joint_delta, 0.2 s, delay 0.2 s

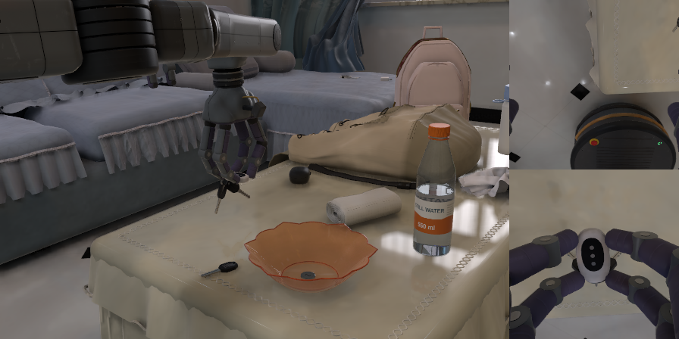R joints 89 9 -99 35 -83 84 26, 786 -37 114, 1 0 -100, -100 -1 -1, 23, tips 22 -23 174, 22 19 174, -22 20 174, -22 -19 174. L joints 106 37 -93 83 102 -98 137, 718 179 304, 0 0 -100, 0 -100 0, 151, tips 22 88 176, 22 -88 176, -22 -88 176, -22 88 176. Torso joints 215. Camera 146 -775 439, 65 69 -31, 72 -70 -5

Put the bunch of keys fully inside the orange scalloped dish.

R558612515625506551513485t500509497i500487495m500486495r500514495
